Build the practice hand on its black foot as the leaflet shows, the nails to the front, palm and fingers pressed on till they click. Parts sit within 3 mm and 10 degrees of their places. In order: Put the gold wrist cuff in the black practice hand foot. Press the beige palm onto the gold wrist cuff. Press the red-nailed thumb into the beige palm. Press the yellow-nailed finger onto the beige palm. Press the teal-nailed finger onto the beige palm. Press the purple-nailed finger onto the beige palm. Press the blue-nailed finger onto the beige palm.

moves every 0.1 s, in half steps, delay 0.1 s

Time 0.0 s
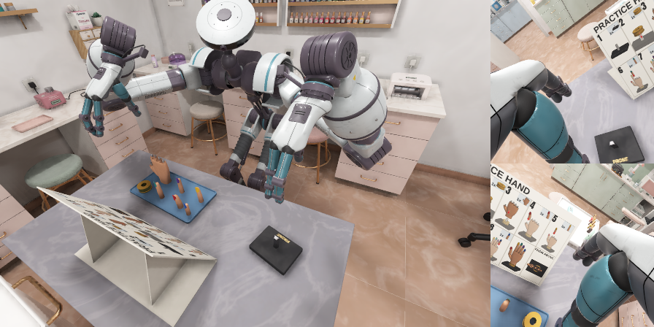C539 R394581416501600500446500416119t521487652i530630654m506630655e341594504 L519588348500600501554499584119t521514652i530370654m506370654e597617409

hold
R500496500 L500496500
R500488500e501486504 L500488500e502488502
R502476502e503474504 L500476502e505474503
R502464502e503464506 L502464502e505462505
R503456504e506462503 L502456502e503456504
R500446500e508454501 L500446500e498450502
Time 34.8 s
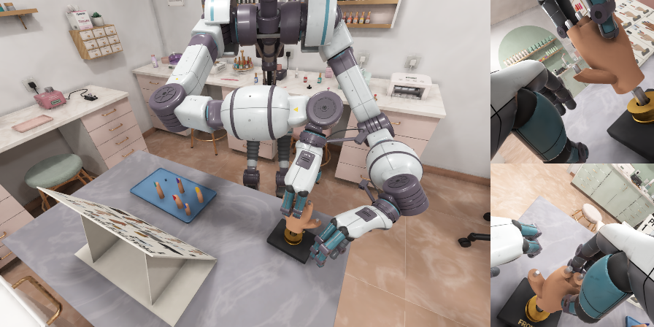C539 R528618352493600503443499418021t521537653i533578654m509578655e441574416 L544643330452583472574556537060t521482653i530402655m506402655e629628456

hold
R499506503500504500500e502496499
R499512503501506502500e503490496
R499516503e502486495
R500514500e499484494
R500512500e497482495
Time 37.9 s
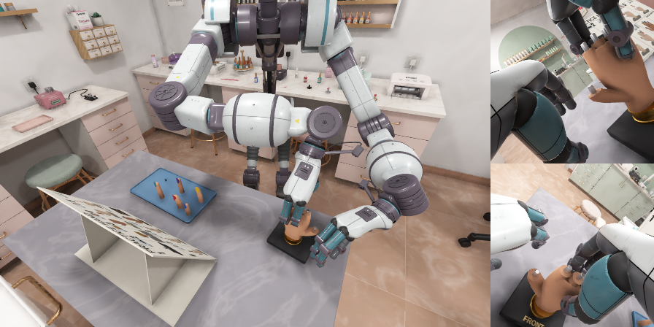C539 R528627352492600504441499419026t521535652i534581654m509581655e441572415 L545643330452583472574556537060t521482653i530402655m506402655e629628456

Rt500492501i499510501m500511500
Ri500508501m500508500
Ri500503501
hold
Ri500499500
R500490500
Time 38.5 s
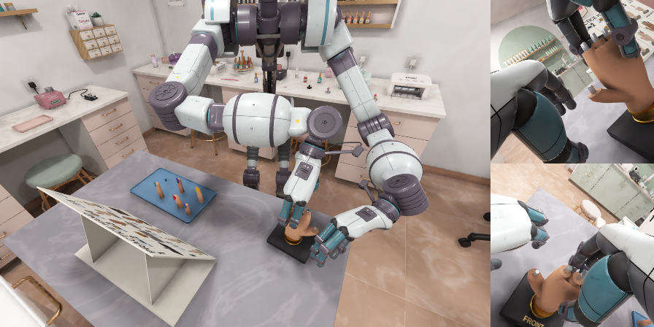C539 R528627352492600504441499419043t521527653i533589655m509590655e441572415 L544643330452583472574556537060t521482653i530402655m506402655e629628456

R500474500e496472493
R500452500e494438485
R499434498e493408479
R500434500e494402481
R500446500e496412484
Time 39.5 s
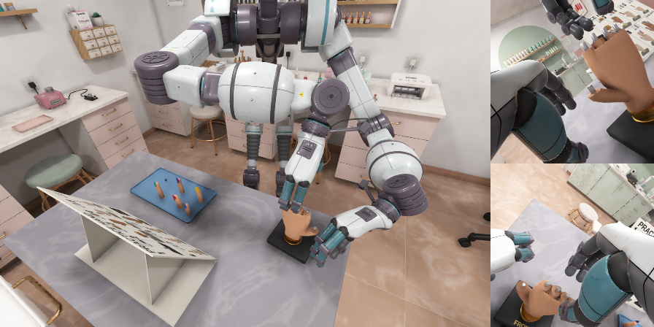C539 R528611352492600504441499419043t521527653i533589655m509590655e440549410 L544643330452583472574556538060t521482653i530402655m506402655e629628456

hold
hold
Rt500499500i500503500m500499500
Rt500491502i498512502m499488493
Rt500476502i495526502m498473475
Rt500467499i491531499m499468451
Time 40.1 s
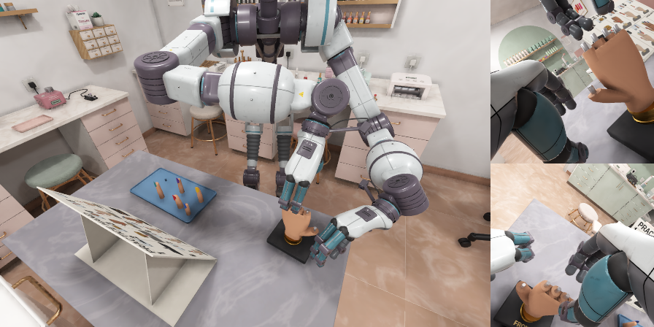C539 R528611352492600504441499419046t521524654i533594656m509586653e440549410 L544643330452583472574556537060t521482653i530402655m506402655e629628456

Rt501472497i493526496m500479454
Rt501482497i494514496m501493472
Rm501499487
Rt500497499
Rm500501496
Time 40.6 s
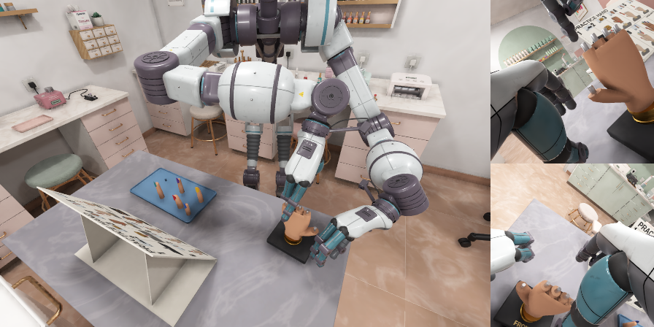C539 R528611352492600504441499419085t522487652i523629653m508554597e440549410 L544643330452583472574556537060t521482653i530402655m506402655e629628456

R497492502500496500500t499508501i499497501 L506490503499500503500t500496500i500504500m500504500
R487480505500488500500t500512502i499493502 L516472507498502505500t500493500i500507500m500507500
R475478509499478498500t500513501i500491501 L529446516498502508500t500490500i500510500m500510500
R467490514499470498500t500511500i500490500 L541422523499504510500t500489500i500511500m500510500
R460502518501464497500t500511500i500491500e423488527 L546410529498506513500t500489500i500511500m500510500
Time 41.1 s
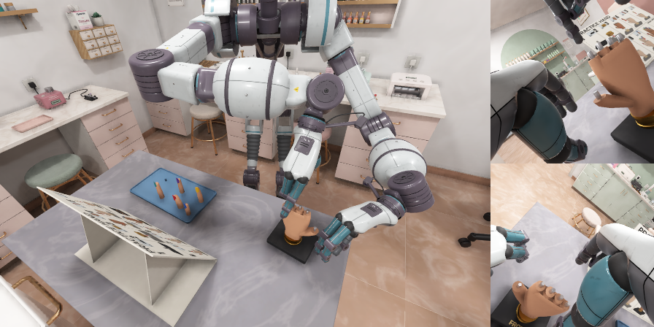C539 R526608353492600503447498415070t522498653i522622655m508555593e435547411 L547638331449581472572559536046t522476654i530409655m506409655e631627457

R458506519501460497500t500510500i500491500 L548408528496508514500t500490500i500511500m500511500
R457506517499458498500t500511500i500490500 L543420524498506513500t500489500i500507500m500511500
R459508516499458498500t500511500i500489500 L533440518499504510500t500496500i500507500m500505500
R459506516501460497500t500510500i500489500 L519464510t500496500m500504500
R459506516501460497500t500509500i500489500e423492543 L509484504t500497499i500503499
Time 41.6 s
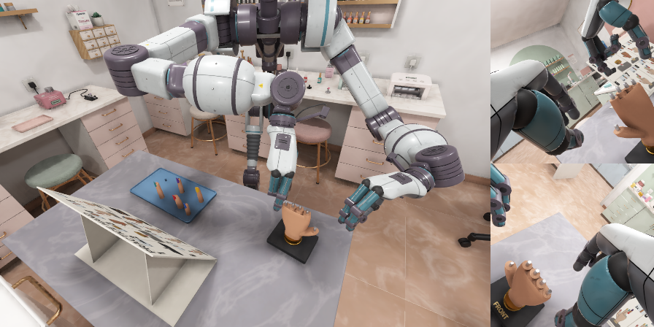C539 R516609357492600500479498402045t522515653i522605655m508555593e415545419 L558617337440575472568566532016t522460654i530424655m506424655e639624461

R459508516501460497500t500508500i500490500e425492547 Lt500493498i500504498m500503499
R460506515501458497500t500508500i501490500e427494550 L500500500500502500500t500499500i500501500m500501500
R460506515501458497500t500508500i501490500e431498553 Li500499501
R460508515501458497500t500501500i500497500e435500552
R460508515501460497500e437496551
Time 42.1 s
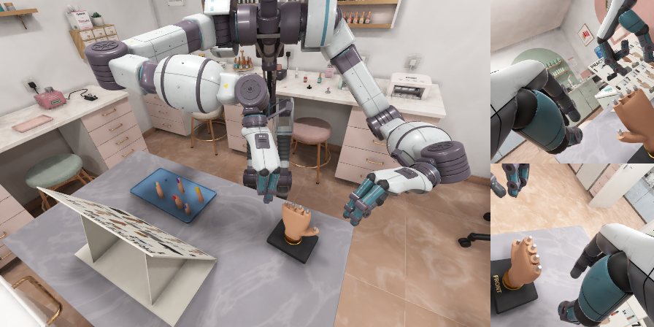C539 R506611361494600497515498401024t522528653i523589655m508555593e397544431 L559615338439574473568567531010t522457653i530427655m506427655e640623461

R460506515501460497500t500501500i500498500
R460506515501460497500t500502500i500498500
R460506515501460497500t500506499i500494499m500500498
R459508516501460497500t500502500i500498500m500500501
R458508515501458497500t500502500i500498500m500500501
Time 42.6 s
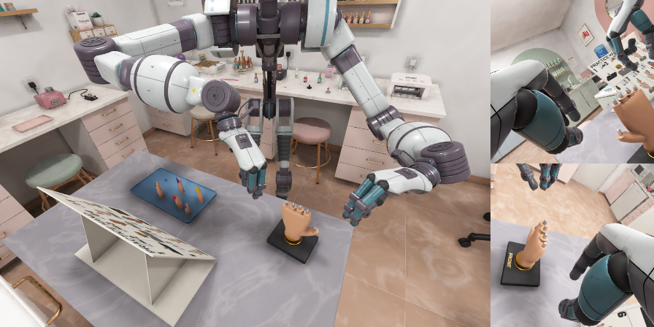C539 R497612365496600495548497412020t522530653i523586655m508555592e384542443 L559615338439574473568567531011t522458653i530427655m506427655e640623461

R457508513501458497500t500505499i501495499m500500498
R457506513503460496500t499500500i499500500m500500501e469482538
R456508516503460498500i500502500m500500501
R456508516502460499500t500497501
R456510516502458499500
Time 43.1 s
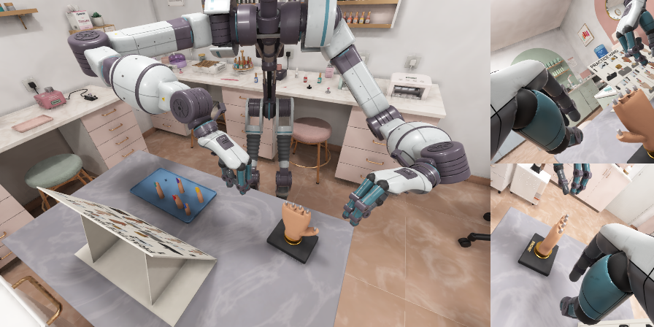C539 R486614369500600494576497435017t521533653i523584654m508554593e375539453 L559615338439574473568567531011t522458653i530427655m506427655e640623461

R454508517502458499500
R454508517502460499500
R457510517500460500500
R457510517497460502500
R460508518495460503500
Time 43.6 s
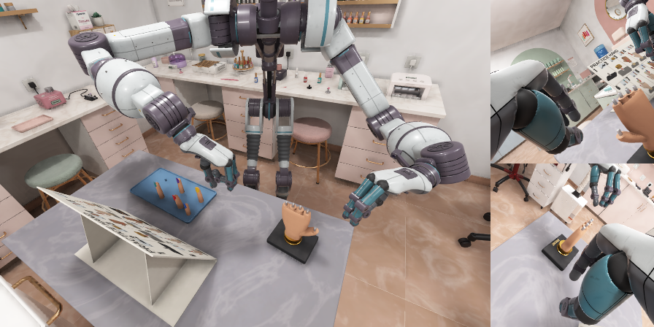C539 R475616373502600493594496465019t521531654i523585654m508554593e370542461 L559615338439574473568567531011t522458653i530427655m506427655e640623461

R460508518493460504500e489510518
R460508518490460503500e490508519
R461508517488460502500e490510519
R461506517488460500500e490512519
R461510517490462499500
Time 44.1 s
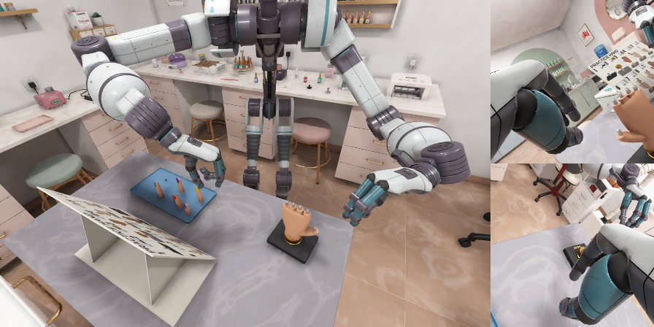C539 R465617377504599485600496500019t521531654i523585654m508554593e367545466 L559615338439574473568567531011t522458653i530427655m506427655e640623461

R460506515491462500500
R462504514491460500500
R460508515493460499500
R460510515497460499500 L500502500
R459508514500460500500e506500490
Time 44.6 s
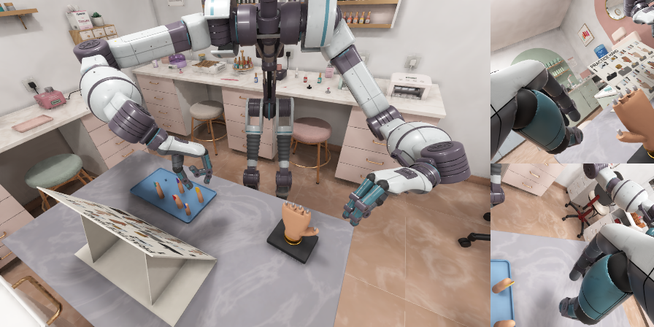C539 R456619381511597478594497534019t521531654i523585654m508554593e364549471 L559615338439574473568567531011t522458653i530427655m506427655e640623461

R464508513502458503500
R463506512503458505500
R464508513507460508500
R461506513508460509500
R463506512509460511500
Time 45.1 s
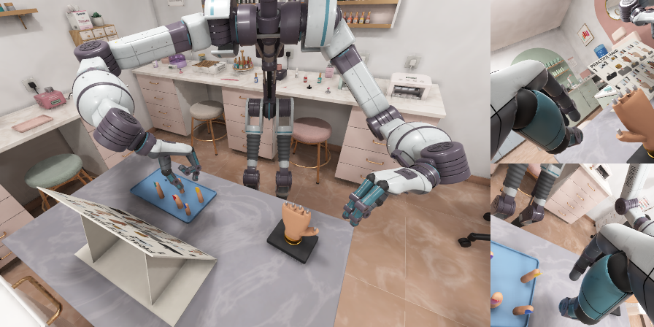C539 R446620385517597483576498565019t521531654i523585654m508554593e366549468 L559615338439574473568567531011t522458653i530427655m506427655e640623461

R463506512510460513500e520490466
R464508513511462515500e520488466
R465508511510462517500e520488466
R466516512509464520500
R469522510507466521500
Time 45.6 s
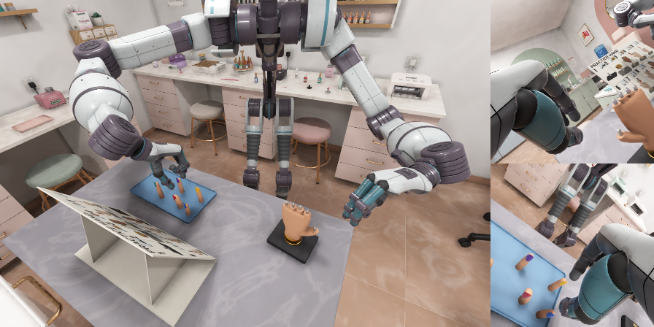C539 R437622389512599494550499587019t521531654i523585654m508554593e370548461 L559615338439574473568567531011t522458653i530427655m506427655e640623461

R474530510505474518500
R483540507505484513500
R493536504503492510500
R498520501
hold
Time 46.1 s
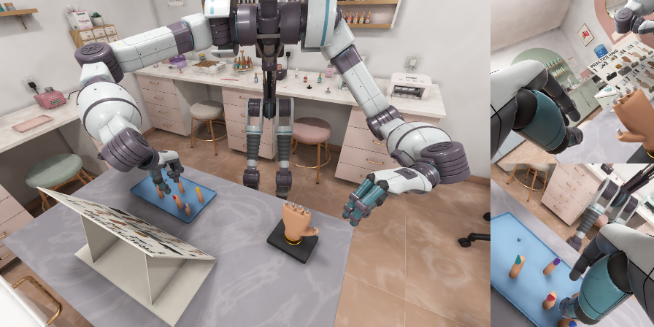C539 R431630391501600500532500595019t521531654i523585654m508554593e374550456 L559615338439575473568567531011t522458653i530427655m506427655e640623461

hold
hold
R501522502
R502546503500502500500e503512498
R503570505e508524493
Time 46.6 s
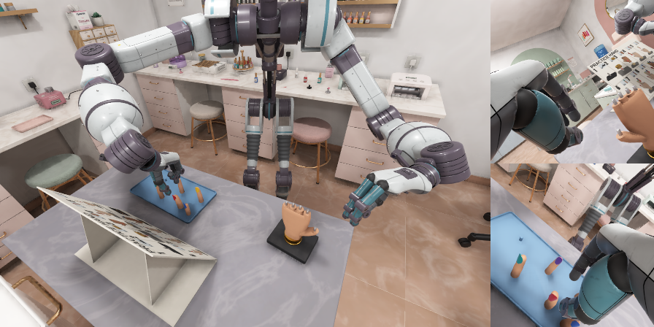C539 R431631391500600500532500595019t521531654i523585654m508554593e374550456 L559615338439574473568567531011t522458653i530427655m506427655e640623461

R501574502e509528492
R501570502e510530494
R500552500e509522495
R500528500
hold
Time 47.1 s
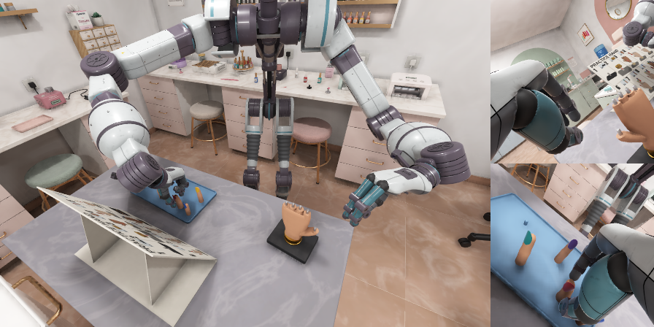C539 R431648391500600500533500594019t521531654i523585654m508555593e376557454 L559615338439574473568567531011t522458653i530427655m506427655e640623461

hold
hold
hold
R502504499t500505500i500499501
R503506501t500509500i500495501
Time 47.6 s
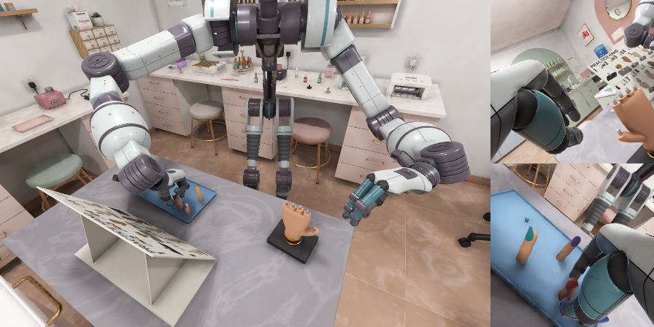C539 R431650392500600500533500594019t521531654i523585654m508554593e376557454 L559615338439574473568567531011t522458653i530427655m506427655e640623461

R503506501t500511499i501492500
Rt500506500i501489500
Rt500504500i501494500
Rt500502499i500498499
Rt501507498i500496498m500500497
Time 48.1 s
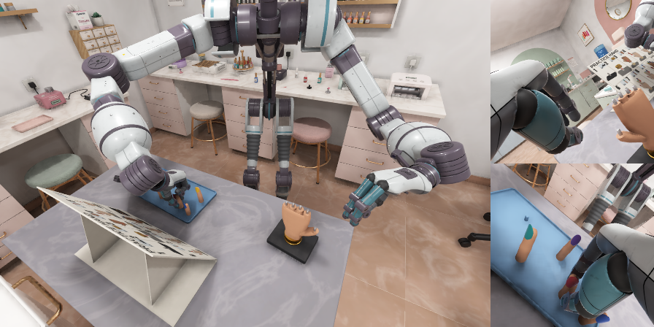C539 R432650392500600500533500594007t521539654i524577656m508554593e377558454 L559615338439574473568567531011t522458653i530427655m506427655e640623461

Rt501511497i501492497m500499496
Rt501510497i501491497m500500496
R500498500t501511497i501490497m500500496
R500484500m500500496
R500468500m500500496
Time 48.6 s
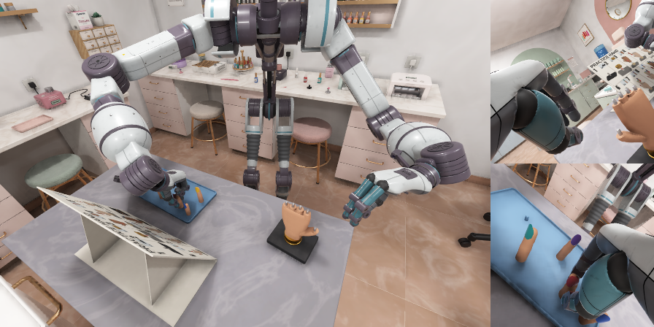C539 R432650392500600500533500594005t521541653i524577655m508555587e377558454 L559615338439574473568567531011t522458653i530427655m506427655e640623461

R500460500m500500496
R500466500
R500480500t502511497m500500496
hold
Rm500501497
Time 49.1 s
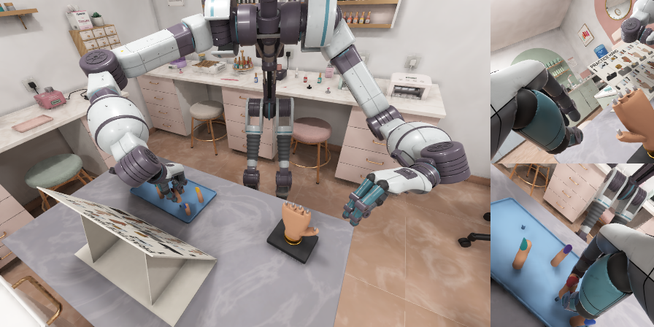C539 R432643392500600500533500594005t521541653i524577655m509555581e375555455 L559615338439574473568567531011t522458653i530427655m506427655e640623461

hold
hold
R500486500499506494500
R500470500496512489500e482486521
R503452496494522485500e475480533
R511444491493528483500e474482535
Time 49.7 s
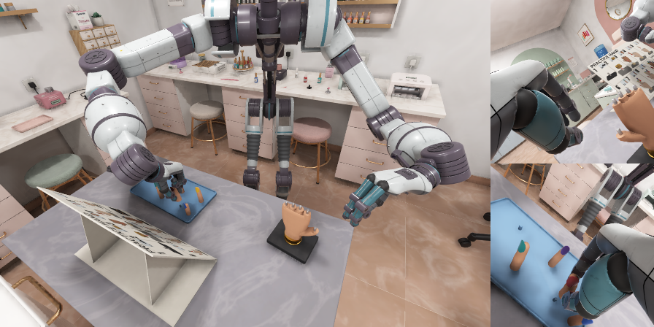C539 R432640391503600499536500593005t521541653i524577655m509556579e374554457 L559615338439574473568567531011t522458653i530427655m506427655e640623461

R521448484493534483500e477490533
R531460478493538483500e482494526
R539470471494540485500
R542480469493540488500
R547484469493540488500
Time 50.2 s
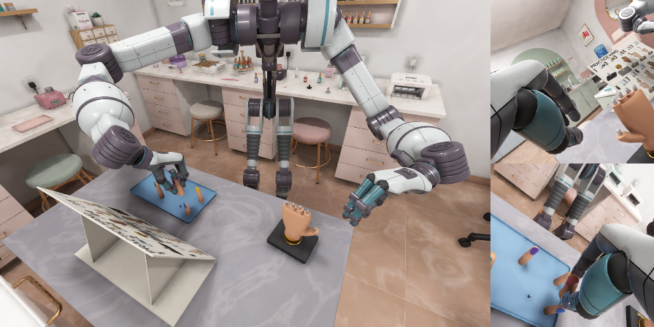C539 R438629387514599490562499579005t521541653i524577655m509556579e369551464 L559615338439574473568567531011t522458653i530427655m506427655e640623461

R547488469492540491500
R549488468493540492500
R549488468494542494500e496496505
R549486468497542495500
R550486467501542497500
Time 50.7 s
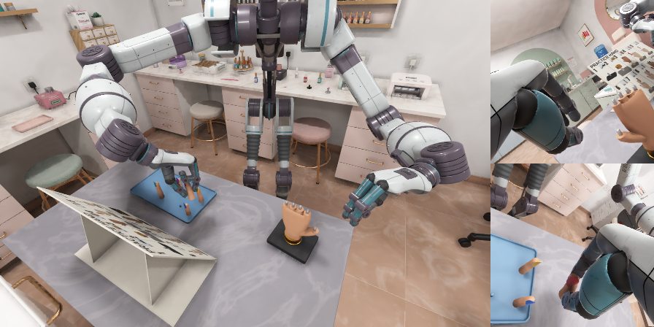C539 R450626379515597481585497553005t521541653i524577655m509556579e368552466 L559615338439574473568567531011t522458653i530427655m506427655e640623461

R550486467502540499500
R550486467504540500500
R548486466507540501500e512484477
R549488465510542501500
R549486465510540501500
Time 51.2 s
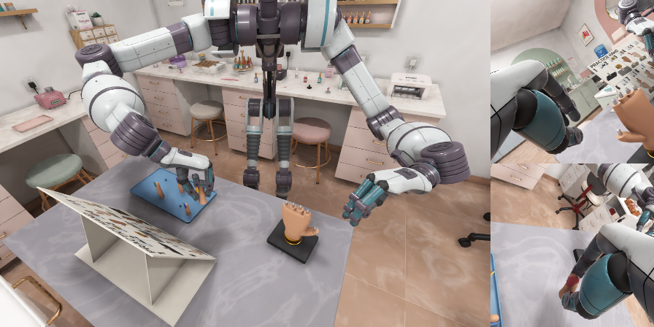C539 R461622371508598481598496520005t521541653i524577655m509556579e370550462 L559615338439574473568567531011t522458653i530427655m506427655e640623461

R550488467512538500500
R549486468513538499500
R549488468515538498500e525478463
R550488470514538497500e525474463
R550486470512538498500
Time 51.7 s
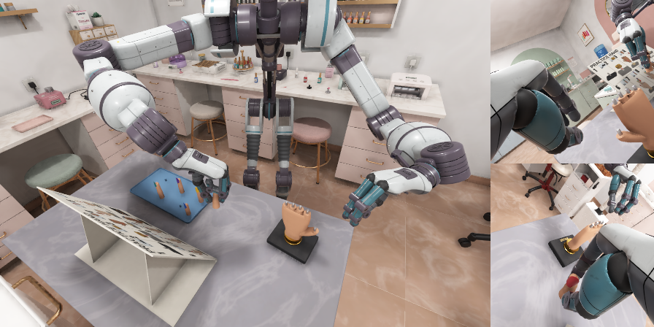C539 R473619363502600492599497486005t521541653i524577655m509556579e376546452 L559615338439574473568567531011t522458653i530427655m506427655e640623461

R552486473511540496500
R553484472509540495500
R555486476507540496500
R556486478504540495500e526464472
R556486482503540496500e527458471
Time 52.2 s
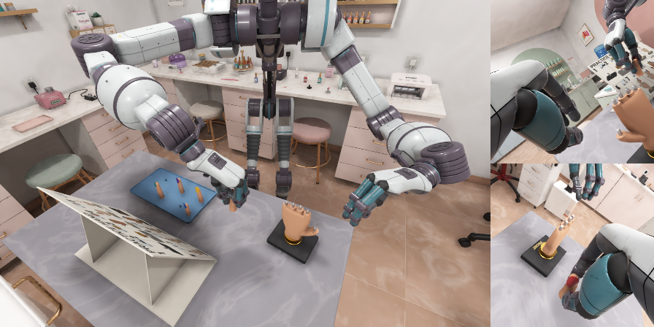C539 R486616356504600501588497453005t521541653i524577655m509556579e382540444 L559615338439574473568567531011t522458653i530427655m506427655e640623461

R558486486499540498500
R559488487497540499500
R560484489497540499500
R558486488497542499500
R557488491497542499500e539494467
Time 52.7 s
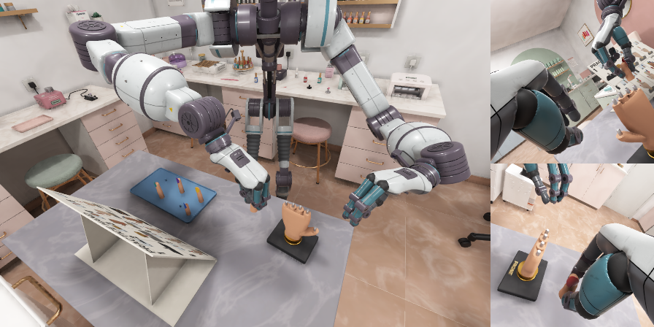C539 R501612352506600501566497425005t521541653i524577655m509556579e390531436 L559615338439574473568567531011t522458653i530427655m506427655e640623461

R558486488496542500500e542500465
R558486488496540500500e547504462
R558488488496540500500e554508461
R558488488497542502500
R559484490497542502500
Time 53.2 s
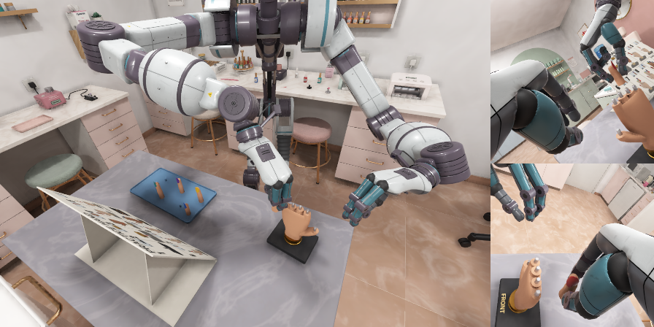C539 R515609349507600497536495407005t521541653i524577655m509556579e401532427 L559615338439575473568567531011t522458653i530427655m506427655e640624461

R559488490498542501500
R560488489497542502500e578500456
R559488487497542502500e587496456
R560492489497540502500t503512497i501491498m500500499e591498458
R556500489498540501500e591506462
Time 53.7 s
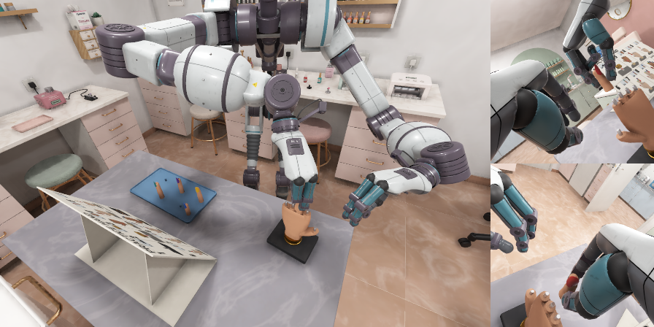C539 R529606346505600493500493400005t521541653i524577655m509556579e419532417 L559615338439574473568567531011t522458653i530427655m506427655e640623461

R550514490499540503500e591514465
R540530494499540503500e587524472
R528548496499536503500e574534477
R517552497497532504500e560534485
R509554500499524503500e547536490
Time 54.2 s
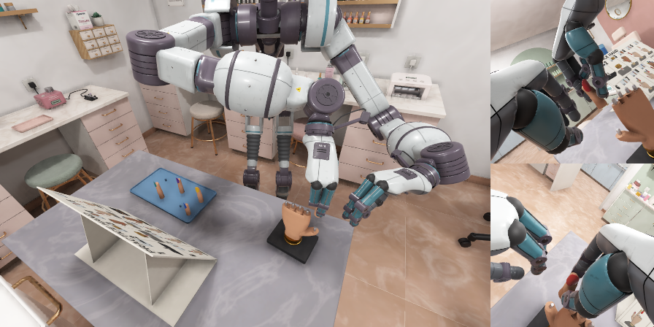C539 R541610344502600491467493406005t522542653i523578655m509556578e440537409 L559615338439574473568567531011t522458653i530427655m506427655e640623461

R505544502499518503500e534528495
R502526499
hold
hold
hold
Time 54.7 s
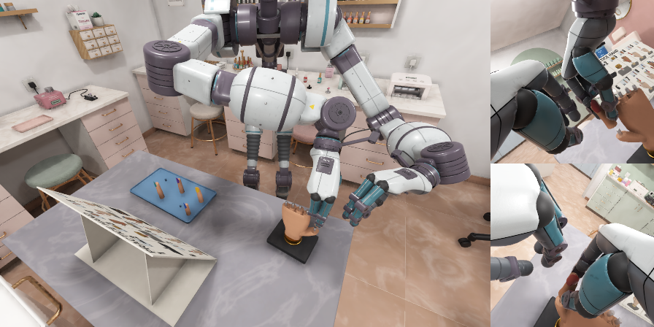C539 R542619343499600491454492411005t522542653i523578655m509556578e447543408 L559615338439574473568567531011t522458653i530427655m506427655e640623461

R498500501t501510497i502489497
R497504502498500501500
R492512507494500501500
R492520507
R494520506497500502500
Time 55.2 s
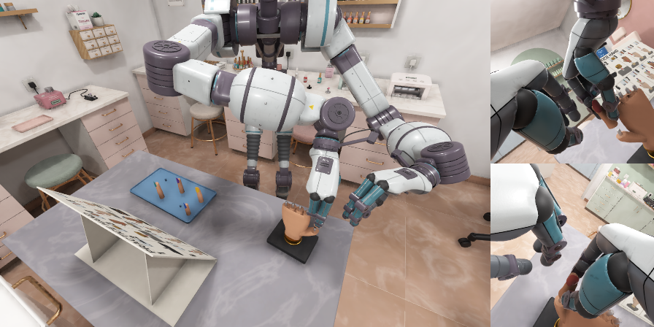C539 R541620344499599489454490412005t522542653i524577655m509556578e447543408 L559615338439574473568567531011t522458653i530427655m506427655e640623461

R498516501
R501514502
R500512500
hold
hold
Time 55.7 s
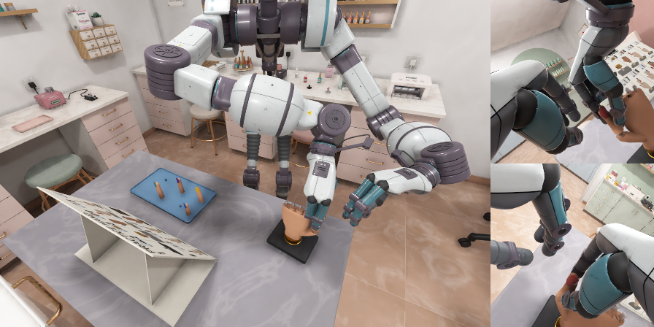C539 R540624344498599487455488412005t522542653i524577655m509556578e447545408 L559615338439574473568567531011t522458653i530427655m506427655e640623461

hold
R501500502
hold
hold
R500506500t502513496i502487496
